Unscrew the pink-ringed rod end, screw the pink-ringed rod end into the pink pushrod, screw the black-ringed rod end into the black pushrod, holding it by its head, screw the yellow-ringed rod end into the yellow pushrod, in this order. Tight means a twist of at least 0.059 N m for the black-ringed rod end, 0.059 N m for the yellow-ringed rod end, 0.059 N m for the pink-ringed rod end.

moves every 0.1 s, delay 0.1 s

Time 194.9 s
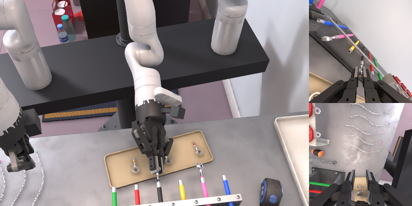C554 R432651325500600500471500596027e397547391 L496678331510514401424437483009e480590421

L500501501504505462500e464519554
L500501501503505461500e464526556
L500500501503505463500e473525544
L500500501503504467500e484517528
L500500501503504470500e490513519
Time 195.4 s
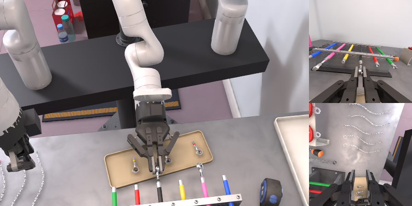C554 R432651325500600500471500596027e397547391 L496678331510514402401502490009e465600444

L500500501503504470500e491512516
L500500501502505469500
L500500501502505470500
L500500501503504470500
L500500501503504469500
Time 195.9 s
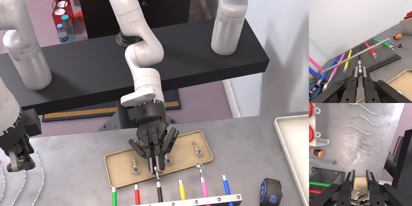C554 R432651325500600500471500596027e397547391 L496678331510514402417556499009e461607452

L500501501503505468500
L500500501503505469500
L500500501502504473500
L500500501502503477500e496512510
L500500501502503478500e498506505
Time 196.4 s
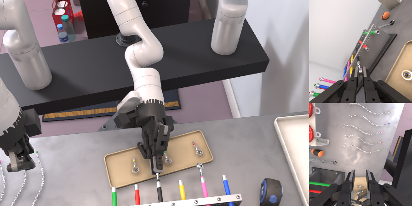C554 R432651325500600500471500596027e397547391 L496678331511514402459591509009e457615460

L500500501502503478516e500500500
L500500501502503479500e501498499
L500500501502503481500e500499500
L500500501501502488500
L500500500501501496500
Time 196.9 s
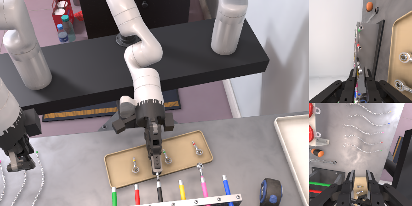C554 R432651325500600500471500596027e397547391 L496678331511514402497599514025e457616461

hold
L500500499500500500500
hold
L500500500
hold
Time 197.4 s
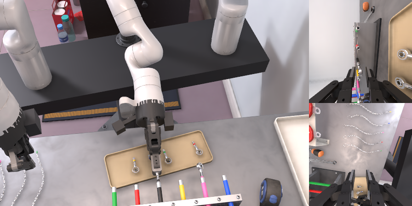C554 R432651325500600500471500596027e397547391 L496678331511514402499599514025e457616460

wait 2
L500500500499498514500e505486488
L500500500498496527500e509477480
L500499499497495531500e509480480
L499500500497496531500e508484483
L500500500497496531500
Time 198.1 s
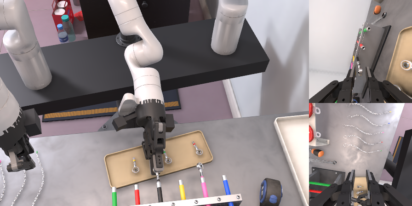C554 R432651325500600500471500596027e397547391 L496678331511514402461592509025e461607453

L501500500497496531500
L500500499497496530500
L501501499498496529500
L500500500498496529500
L500500500497496528500
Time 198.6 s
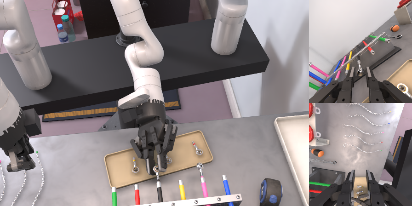C554 R432651325500600500471500596027e397547391 L496678331510514402416554499025e465600444

L499501500497496528500e514486476
L500500499498496529500e522479463
L501499499497495532500e528479457
L500500500497495534500e530483454
L500500499497495535500e532488453
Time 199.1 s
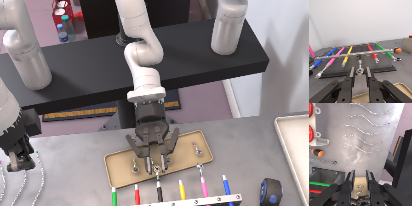C554 R432651325500600500471500596027e397547391 L496678331511514402401498489025e478590425

L500500499497496535500e533493453
L500500499496496536500e534497454
L500501499497495536500e535502455
L500501499497495535500e535506455
L500500499497496533500e528508465
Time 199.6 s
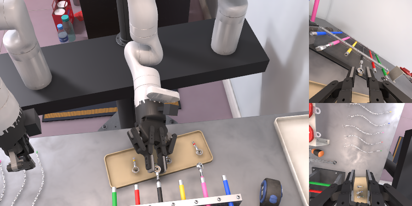C554 R432651325500600500471500596027e397547391 L496678331511514402426435482025e497589401

L500501499497496529500e517507479
L500501499497496528500
L500501500497496530484e516509481
L500501500497496534500e530517467
L500501499497497527500e528517470
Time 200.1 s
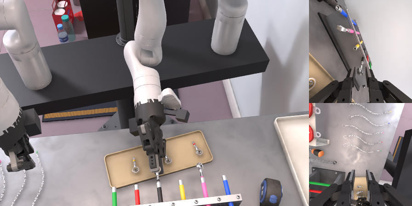C554 R432651325500600500471500596027e397547391 L496678331511514402478404484025e509594388

L501501499500501498500e496499503
L500501500502504471500e466483535
L499499501503505462500e457480549
L500500501504505462500e458485551
L500500501504505462500e460491551
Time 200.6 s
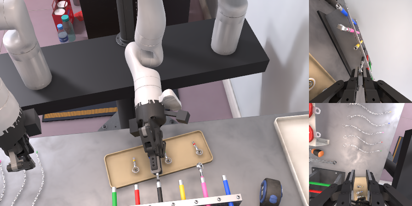C554 R432651325500600500471500596027e397547391 L496678330510513401453413484009e495590403

L500500501504504462500e461497551
L500500501504504462500e462503553
L500500501504505462500e462509554
L500500501504505462500e463516555
L500500501503505462500e465523555
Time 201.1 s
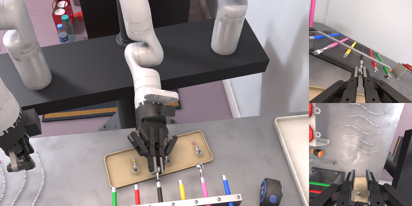C554 R432651325500600500471500596027e397547391 L496679330510514402407467486009e474593431

L500499502503505465500e470525549
L500499502503504469500e480520536
L500499502503504470500e488514523
L500499502502504470500
L500499502502504470500
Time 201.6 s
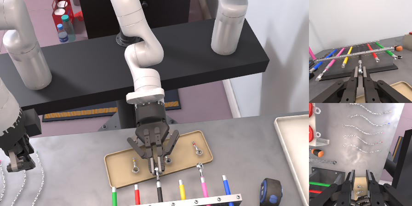C554 R432651325500600500471500596027e397547391 L496679330511515402404529494009e463603447

L499499502503504469500
L499499502503505469500
L499499502503505469500
L499499502502505468500
L499500502502505470500
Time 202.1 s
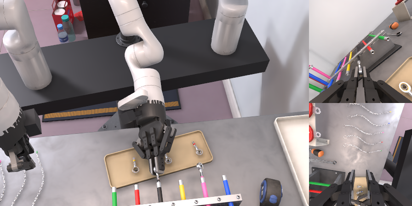C554 R432651325500600500471500596027e397547391 L496678330511515402436577504009e459611455

L499500502502504475500
L499500502502503477500
L499500502502503477500e497508509
L499500502502503478516e499501504
L499500502502503479500e500500502
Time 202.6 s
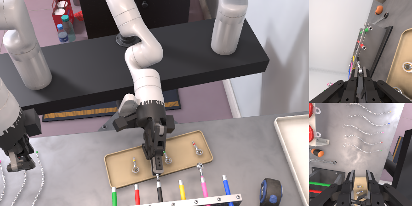C554 R432651325500600500471500596027e397547391 L497678330511514402477597511009e457616460

L499500502502503482500
L499500501501502489500
hold
hold
hold
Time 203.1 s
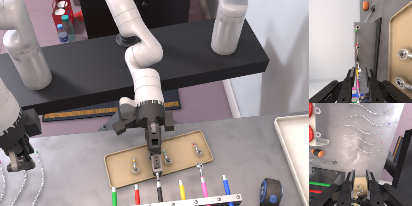C554 R432651325500600500471500596027e397547391 L496678331511514402499599514025e456618461

hold
hold
L500500500499498514500e506482487
L500500500498496527500
L501499499497496531500
L500500500497496532500
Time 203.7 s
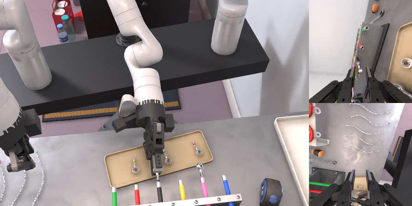C554 R432651325500600500471500596027e397547391 L496678331511514402467594510025e459610455

L501500500497495531500
L499500500498496530500
L500500500498496530500
L501500499497496529500
L500501500497496531500e511486478
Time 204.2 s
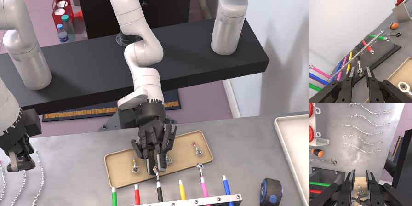C554 R432651325500600500471500596027e397547391 L496678331511514402420559500025e464602446

L500500500497495534500e521477464
L500500499497495536500e528474453
L500500499496495537500e531478450
L500500499497495536500e532484452
L500500499497495536500e533489453
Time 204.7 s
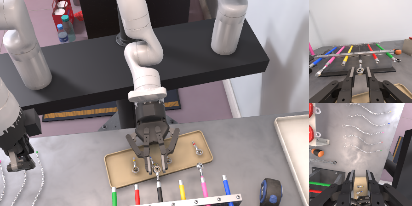C554 R432651325500600500471500596027e397547391 L496679331511514402401494488025e479590424

L500500499497495535500e534494453
L500500499497496534500e533499455
L500500499497496532500e531503459
L501501499497496529500e527506465
L500501499497496528500e519506475
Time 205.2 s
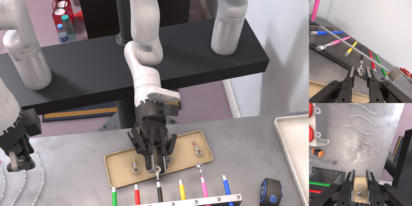C554 R432651325500600500471500596027e397547391 L496678331511514402426436483025e497589402

L500501499497497527500
L499501499497497527500
L500501500498496527484
L500500500498496530500e518508480
L500501500497496535500e532517464
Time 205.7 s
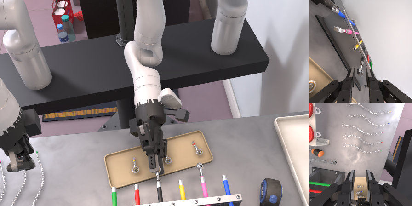C554 R432651325500600500471500596027e397547391 L496678331510514402472405483025e504592393

L501501499498496525500e526516471
L500500499500501496500e493498506
L500501500502505471500e465484536
L501500500503505463497e458483547
L501500500504504462500e459488549
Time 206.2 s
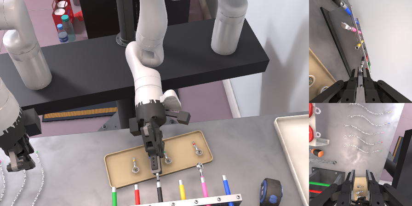C554 R432651325500600500471500596027e397547391 L496678331510514401459410484009e498590399

L501500500504504462500e460493550
L501500500504505462500e461499551
L501500500503505463500e462505551
L500500500503505462500e463511552
L500500500504505462500e464517554
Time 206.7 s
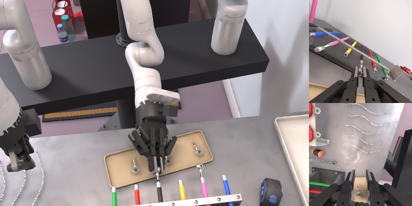C554 R432651325500600500471500596027e397547391 L496678331510514401409461485009e477591426

L500500500504505463500e465524555
L500500500503504466500e471527548
L500500500502504468500e480523533
L500500500502504470500e488516521
L500500500503504470500e491513516
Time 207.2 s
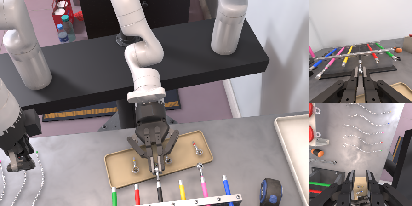C554 R432651325500600500471500596027e397547391 L496678331511514402403525493009e463603447

L500500500503504470500
L500500500502505470500
L500500500502505470500
L500500500503504470500
L499500500503504469500
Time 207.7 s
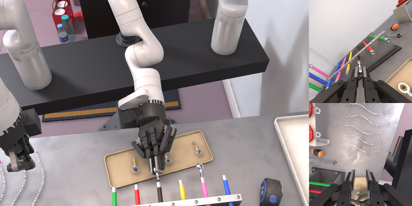C554 R432651325500600500471500596027e397547391 L496678330511514402433574503009e459610456

L500500500502504472500
L500500500502504476500
L500500500502503478500e497509508
L499500500502503479500e500501501
L499500500502503479516e501498498
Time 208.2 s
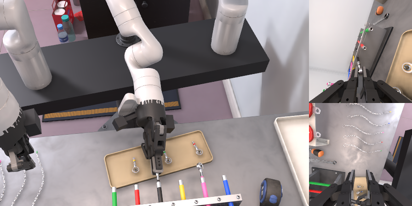C554 R432651325500600500471500596027e397547391 L496678330511514402476596511009e456616461

L499500500502503480500e501498498
L499500500502503485500
L500500500501502492500
hold
hold
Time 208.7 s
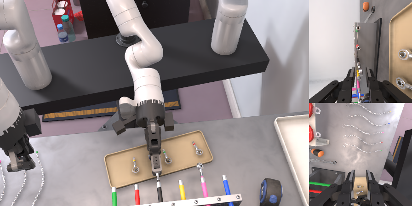C554 R432651325500600500471500596027e397547391 L496678330510514402499599514025e456617461

hold
hold
L500500500499498514500e505485488
L500500500498496528500e509476480
L500500499497495532500e509479481
L499500500497495531500
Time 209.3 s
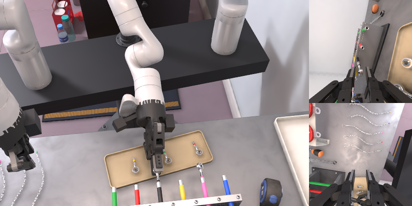C554 R432651325500600500471500596027e397547391 L496678331511514402466594510025e459609455

L500500500497496531500
L501500500497496530500
L501501500498496529500
L499500500498496530500
L501500499497495531500e512485479
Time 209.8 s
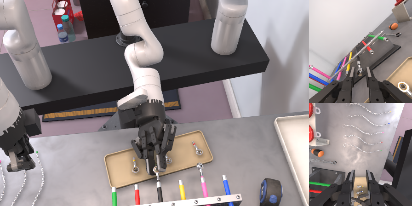C554 R432651325500600500471500596027e397547391 L496678331511515402419559500025e464601446

L500500499497495534500e520478464
L500501499497495536500e528475453
L500500499496495537500e532478450
L500500500496495536500e532484452
L500499499497495535500e533489454
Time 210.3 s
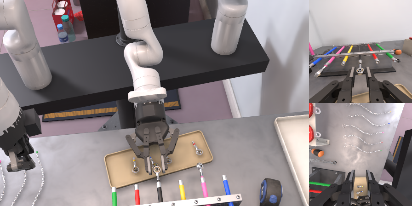C554 R432651325500600500471500596027e397547391 L496678331511514402401494488025e479590423

L499500499497496535500e534493454
L500500499497496535500e534499455
L501501499497496532500e531503459
L500500499497496529500e528506465
L500501499497496527500e519506475
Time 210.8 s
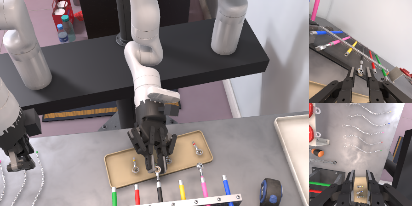C554 R432651325500600500471500596027e397547391 L496678331511514402425436482025e497589401

L500501499497497527500
L500501499497497527500
L500501500498496528484
L500501500498496530500e518508479
L500501500497496534500e532518464
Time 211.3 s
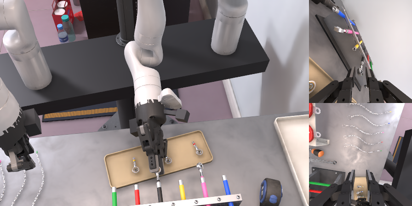C554 R432651325500600500471500596027e397547391 L496678331510514402472405483025e504592393

L501501499497496525500e526516471
L500500499500501496500e493498506
L499501500502505471500e466483536
L500500500503505463500e458482547
L500500500504505462500e458487550
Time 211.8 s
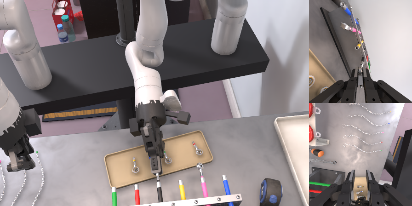C554 R432651325500600500471500596027e397547391 L496678330510514401459410483009e499590398

L500500501504505462500e460493551
L500500501504505463500e461499551
L500500501504505463500e462505552
L500500501503505462500e463511553
L500500501503505461500e463518555
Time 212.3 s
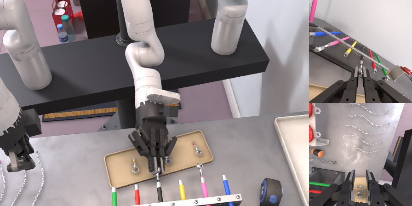C554 R432651325500600500471500596027e397547391 L496678330510514401409460485009e477591425

L500500501504505462500e465523556
L500500501503504465500e470526550
L500500502502504469500e480521535
L500500502503504470500e488515523
L500500502503504470500
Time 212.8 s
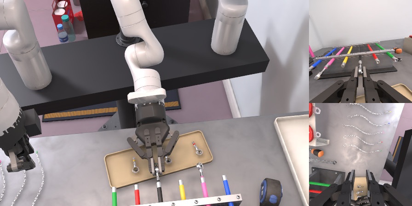C554 R432651325500600500471500596027e397547391 L496678330511514402403523493009e464602446

L500500502502504470500
L499500502502505469500
L499500502503505469500
L499500502503504468500
L499500502503505467500
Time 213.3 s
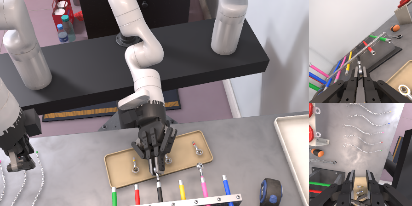C554 R432651325500600500471500596027e397547391 L496678330511514402432573503009e459610455

L499500502503505470500
L499500502502504475500
L499500502502503477500e496512511
L499500502502503477500e497507508
L499500502502503478516e499502503
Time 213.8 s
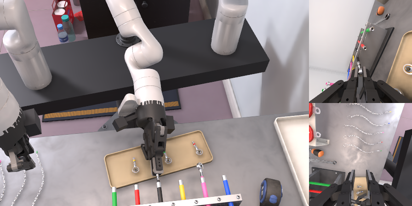C554 R432651325500600500471500596027e397547391 L496678330511514402474596511009e456617461

L499500502502503479500e500499501
L499500502502503483500e501498500
L499500502501502490500e501498500
L500500501e501498500
Le500499499
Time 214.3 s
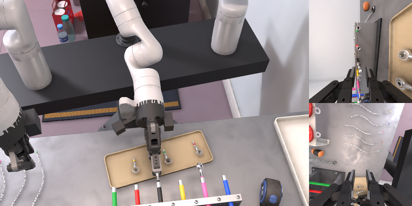C554 R432651325500600500471500596027e397547391 L496678330511514402499599514025e456616461

hold
hold
hold
L500500500499498514500e505485488
L500500500498496527500
L500499499497496531500
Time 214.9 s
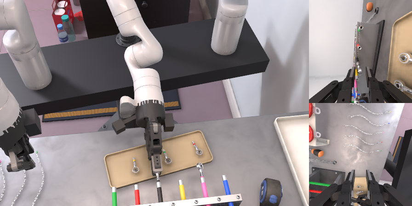C554 R432651325500600500471500596027e397547391 L496678330511514402478597511025e458611456

L499500500497496532500
L501500500497496531500
L500500500498496530500
L500501499498496530500
L499500499497496530500
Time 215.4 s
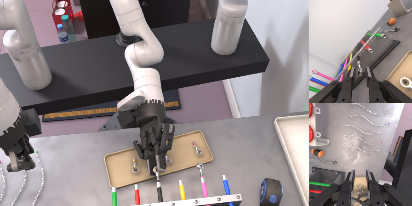C554 R432651325500600500471500596027e397547391 L496678330510514402427568502025e463602447

L500500500497495531500e511486480
L500500500497495534500e521477465
L501501499497495536500e529475453
L501500499497495536500e532478450
L499499499497495536500e533484452
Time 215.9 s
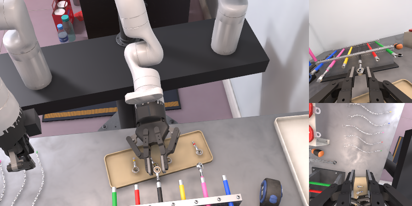C554 R432651325500600500471500596027e397547391 L496679331511515402401509490025e476591428

L500499499496495536500e533490453
L500500499496495535500e533495453
L500501499497496535500e534499455
L500501499497496532500e532502459
L500501499497496529500e528506465
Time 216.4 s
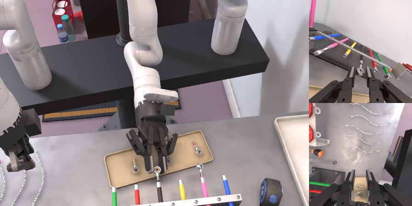C554 R432651325500600500471500596027e397547391 L496678331511514402419444483025e494588404

L499501499497497527500e519506476
L500501499497497527500
L500501500498497527500
L500501500498496527484
L500501499497496530500e518509479
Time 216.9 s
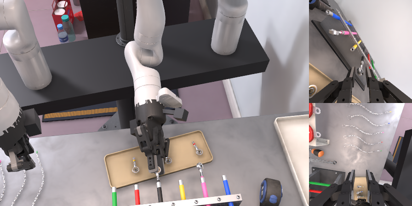C554 R432651325500600500471500596027e397547391 L496678330511514402460410483025e502591396

L500502500497496535500e532519464
L502500499497496525500e527516471
L500500499500501496500e494498506
L499501499502505471497e466483536
L499501500503505462500e457482547
